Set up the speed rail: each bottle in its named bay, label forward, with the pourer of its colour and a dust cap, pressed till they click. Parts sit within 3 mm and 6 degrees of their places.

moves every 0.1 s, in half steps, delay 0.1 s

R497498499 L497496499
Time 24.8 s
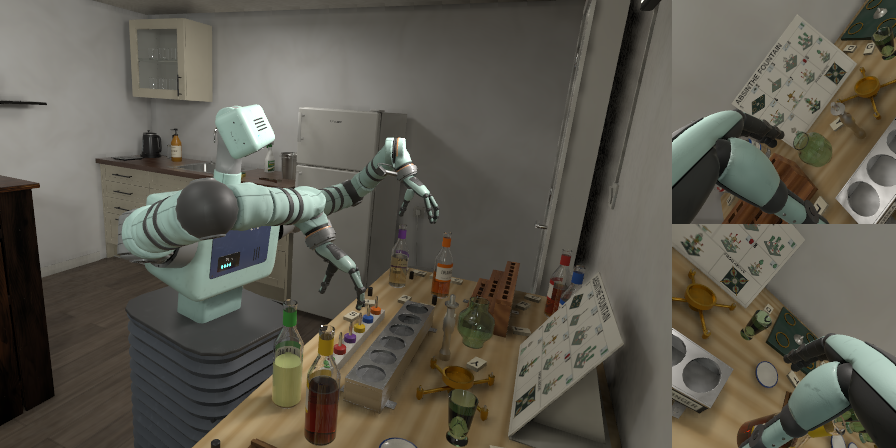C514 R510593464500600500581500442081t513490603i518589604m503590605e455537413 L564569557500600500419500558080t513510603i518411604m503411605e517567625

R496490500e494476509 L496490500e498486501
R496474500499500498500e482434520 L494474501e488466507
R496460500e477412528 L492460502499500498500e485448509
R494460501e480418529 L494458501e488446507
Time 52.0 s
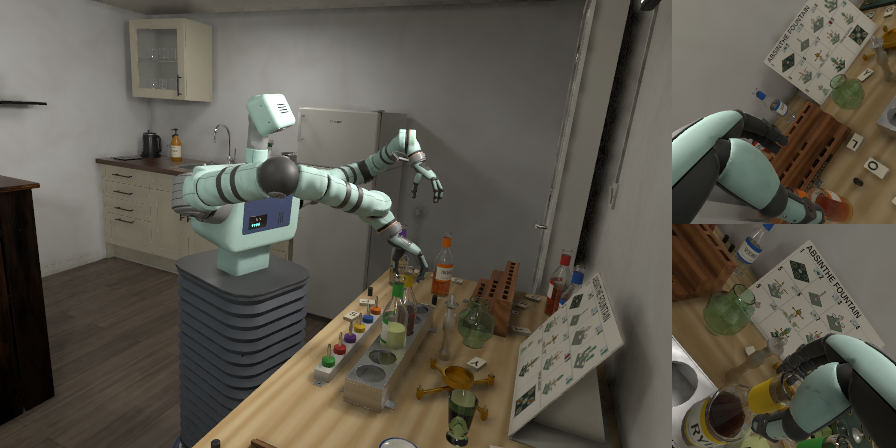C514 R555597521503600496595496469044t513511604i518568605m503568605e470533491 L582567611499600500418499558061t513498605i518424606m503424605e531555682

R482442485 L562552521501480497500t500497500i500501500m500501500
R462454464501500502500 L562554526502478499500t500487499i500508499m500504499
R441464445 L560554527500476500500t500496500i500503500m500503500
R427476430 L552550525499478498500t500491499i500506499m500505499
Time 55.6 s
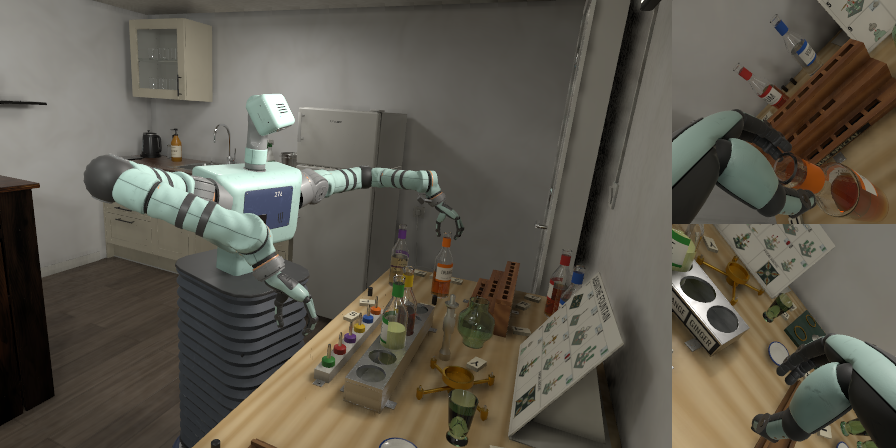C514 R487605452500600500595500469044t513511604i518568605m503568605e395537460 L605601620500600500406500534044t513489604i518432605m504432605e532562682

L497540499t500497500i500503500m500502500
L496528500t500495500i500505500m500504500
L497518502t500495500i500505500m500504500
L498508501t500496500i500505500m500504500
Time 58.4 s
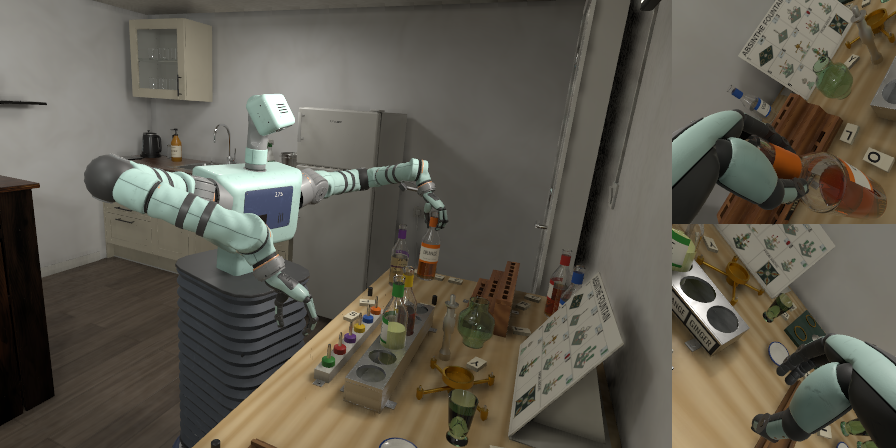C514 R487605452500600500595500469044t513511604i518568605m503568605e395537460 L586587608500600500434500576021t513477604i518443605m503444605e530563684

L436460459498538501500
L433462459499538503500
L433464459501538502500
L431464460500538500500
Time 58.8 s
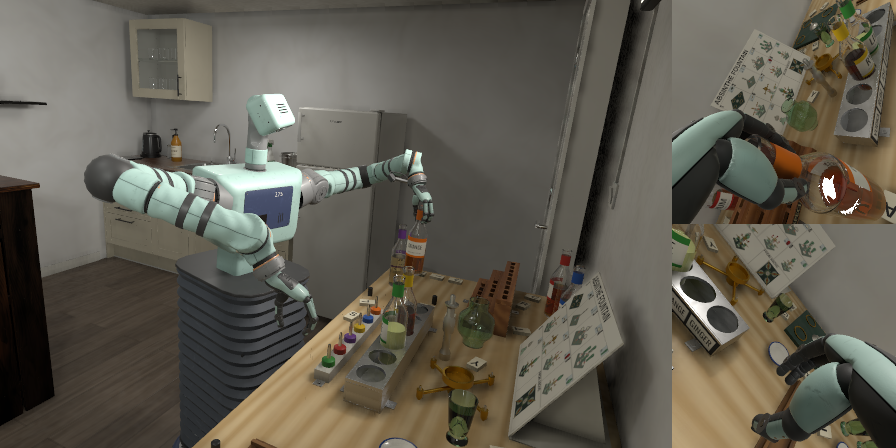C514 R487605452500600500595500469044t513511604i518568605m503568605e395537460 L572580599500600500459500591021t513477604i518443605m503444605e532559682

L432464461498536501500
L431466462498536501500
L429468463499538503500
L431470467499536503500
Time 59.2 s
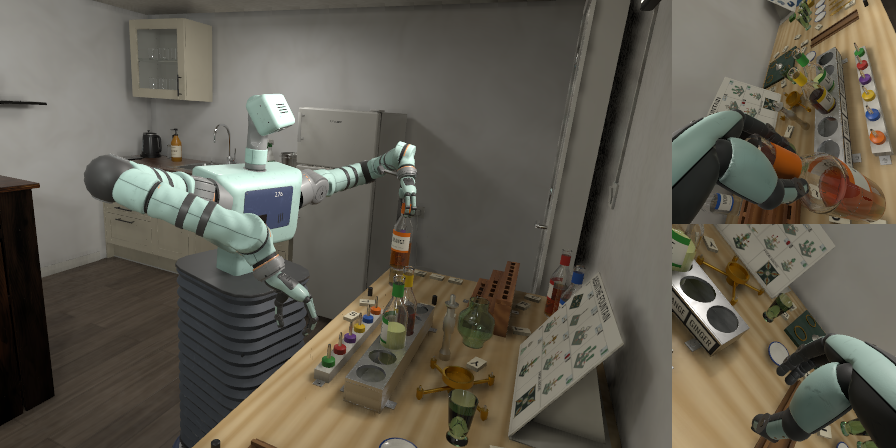C514 R487605452500600500595500469044t513511604i518568605m503568605e395537460 L558573591500600500485500599021t513477604i518443605m503444605e534553679

L440474471498530501500
L452478478498526501500
L463484485498518501500
L474488492500512500500
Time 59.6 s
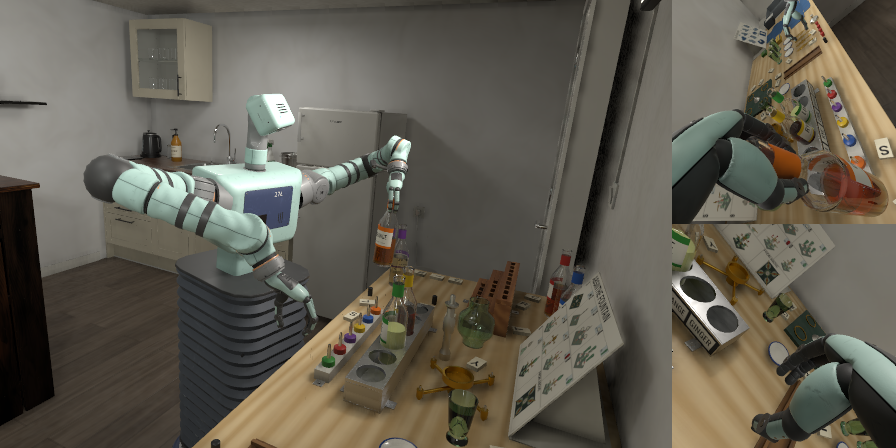C514 R487605452500600500595500469044t513511604i518568605m503568605e395537460 L547570586500600499505501600021t513477604i518443605m503444605e535548677

L486490497
hold
hold
hold
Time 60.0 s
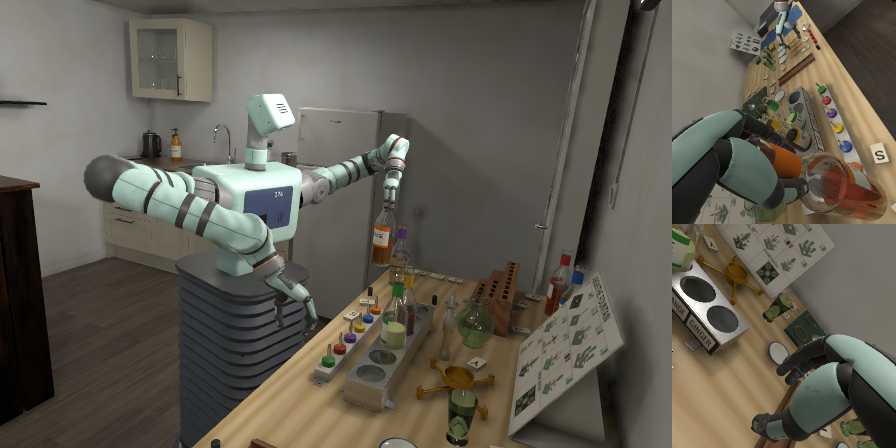C514 R487605452500600500595500469044t513511604i518568605m503568605e395537460 L546569585500600500507500600021t513477604i518443605m503444605e535546676

B499500497
B496500487
R497496502 B492500472
B488501458
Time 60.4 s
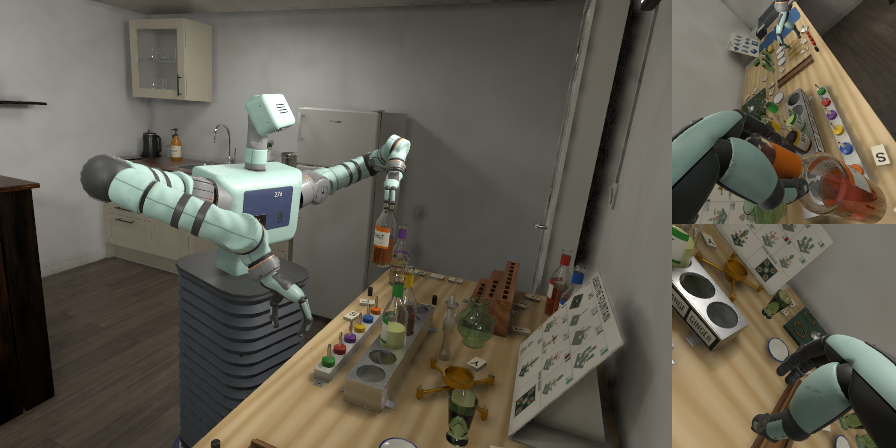C514 R480605451499600500594501465044t513511604i518568605m503568605e388537463 L545570581500600500511500599021t513477604i518443605m503444605e538547673

B484501447
B481501438
L495494503 B479501431
B479501428
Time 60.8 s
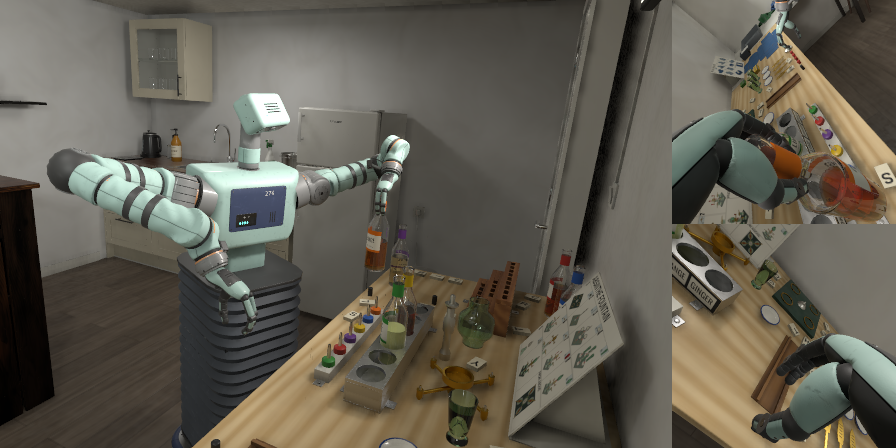C514 R449605451500600500585500448044t513511604i518568605m503568605e361537480 L536569568500600500529500596021t513477604i518443605m503444605e547547659

B479502428
B479502432
B481501438
B485501447
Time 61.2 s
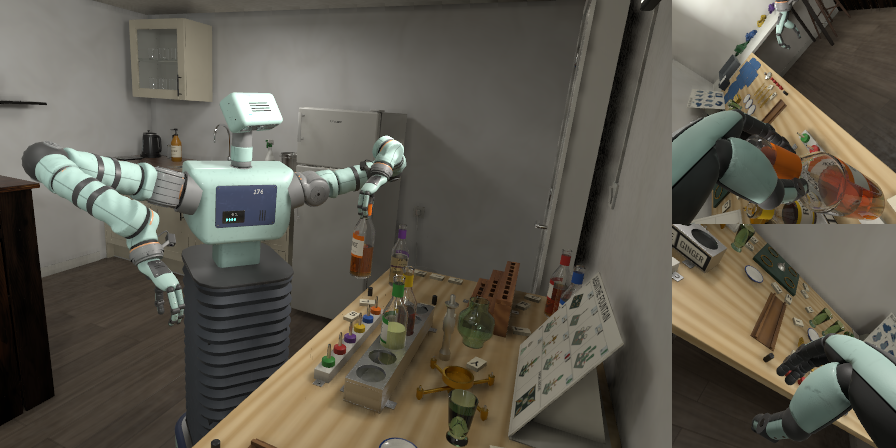C514 R415605458500600500573500432044t513511604i518568605m503568605e335537504 L525569554500600500549500587021t513477604i518443605m503444605e553546641

B488501458
B491500471
B496500486
B500501492
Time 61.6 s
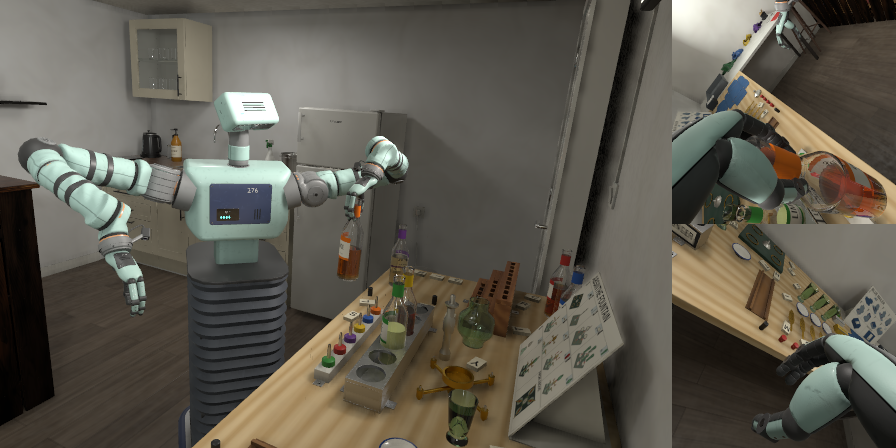C514 R400605463500600500566500425044t513511604i518568605m503568605e325537516 L518569549500600500557500582021t513477604i518443605m503444605e555546633

B501504485
Li499514496m501504499 B501507471
B502510457
B503513446
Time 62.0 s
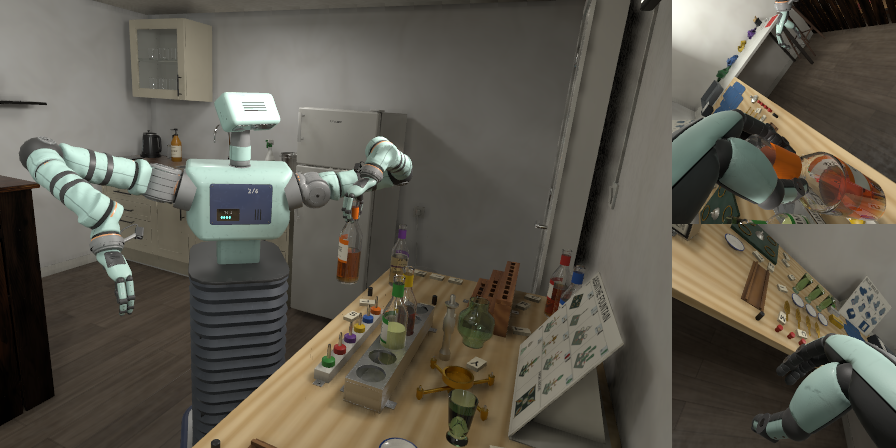C514 R391605466500600500560500420044t513511604i518568605m503568605e321537526 L516569541500600500563500577021t513477604i518443605m503444605e560547622

B504515437
B504516431
B504516428
B504516429
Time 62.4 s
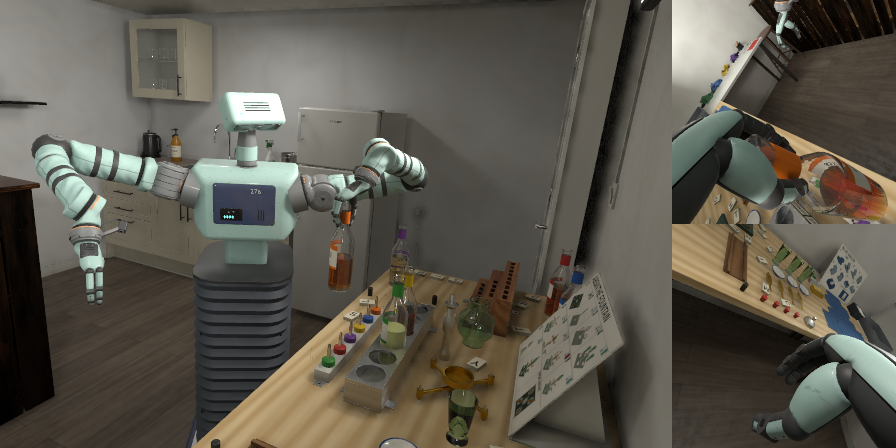C514 R369605478500600500540500408044t513511604i518568605m503568605e314537549 L508569522500600500579500561021t512477604i518443605m504444605e568546594

B504516432
B504514438
B503512447
B502510459
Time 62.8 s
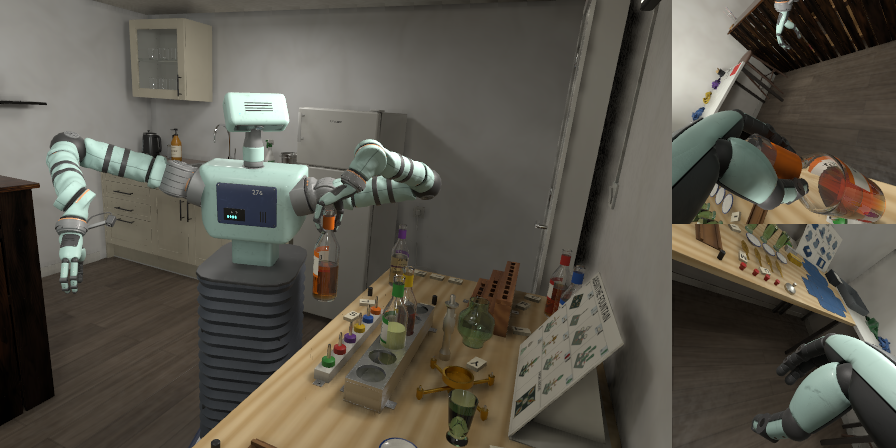C514 R355605489500600500524500403044t513511604i518568605m503568605e312537571 L499569510500600500588500547021t512477604i518443605m504444605e570547568

B501507472
B501503487
hold
hold
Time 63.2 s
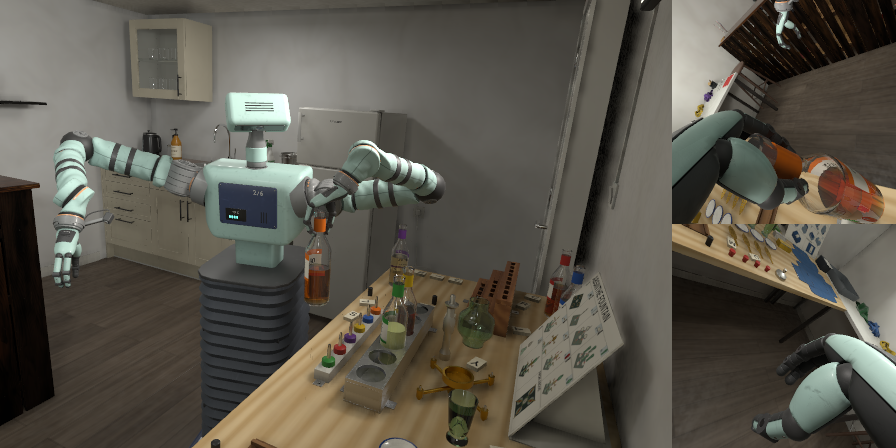C514 R351605493500600500519500402044t513511604i518568605m503568605e312537577 L496569506500600500591500542021t512477604i518443605m504444605e570547560

hold
hold
hold
L509496495
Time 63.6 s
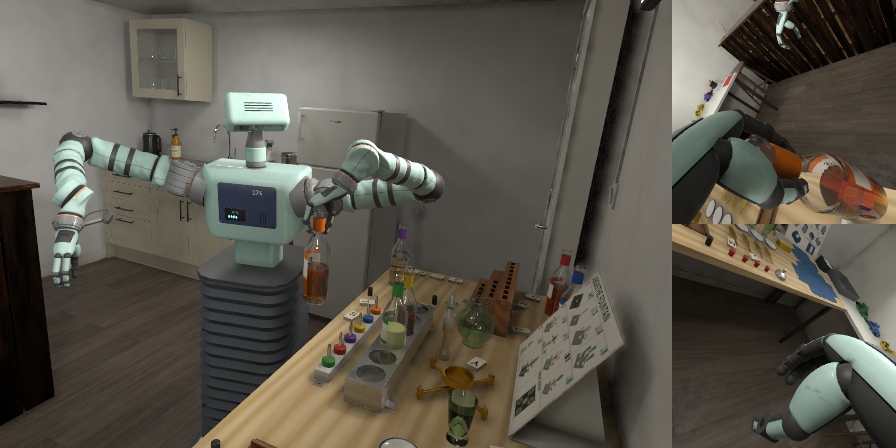C514 R351605493500600500519500402044t513511604i518568605m503568605e312537577 L496569506500600500591500542021t512477604i518443605m504444605e570547560

L518498487
L529504475498500501500
L542510465
L558516456497500499500
